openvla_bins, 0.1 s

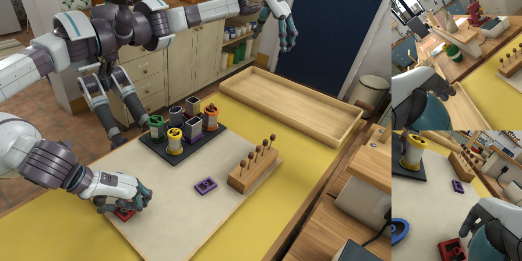R -189 214 705, 0 76 65, 99 -9 12, 29, tips 24 24 134, 25 92 136, 9 54 92. L 275 -334 966, -4 76 64, -62 -52 58, 119, tips 21 14 152, 30 -130 154, 6 -130 154. Camera 651, 4 -76 -64

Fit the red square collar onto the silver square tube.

128 128 128 128 128 128 52 128 129 128 128 128 127 128 128 128 128 128 128 128 128 128 255 128 128 128 128 128 128 128 128 128
